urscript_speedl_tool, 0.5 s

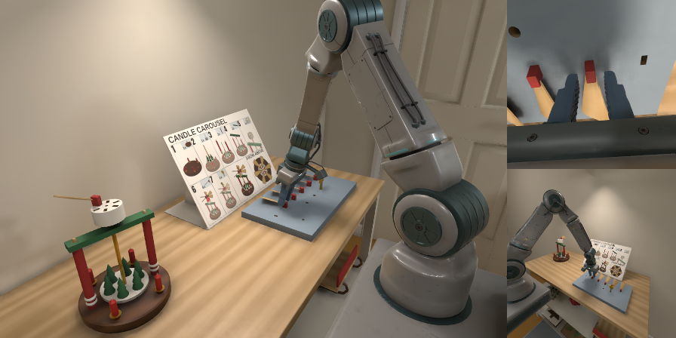R 92 491 891, -21 97 14, -56 0 -83, 26. Base. Camera 544, 0 40 92, 100 1 0

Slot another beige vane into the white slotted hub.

speedl(in_tool([0.000, 0.001, 0.001, 0.00, 0.00, 0.00]), a=5)
rq_move(242)
set_base([0.000, 0.000, 0.000])
